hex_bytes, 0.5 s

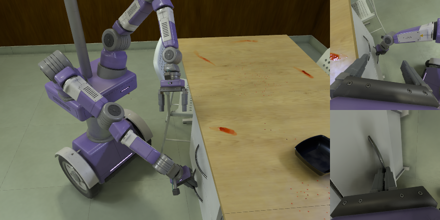R 134 1050 696, 63 78 7, -77 63 -7, 8. L 34 715 846, 1 78 -63, -90 28 33, 94. Camera 1512, 0 65 76, 100 0 0

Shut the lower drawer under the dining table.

8038407DC800800800C397FA8017FE800800800000
